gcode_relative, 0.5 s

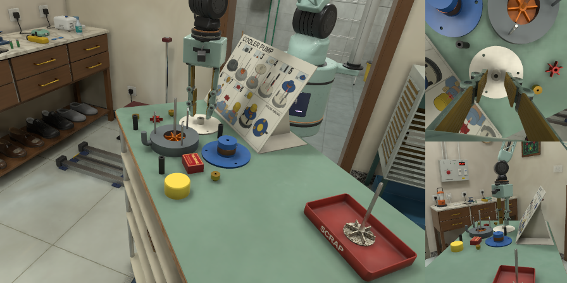R 606 -273 58, 0 0 -100, 9 -100 0, 43. Camera 1507 66 499, -82 -26 -50, -35 93 8

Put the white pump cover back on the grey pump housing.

G91 G1 X0.3 Y-0.3 Z-21.7
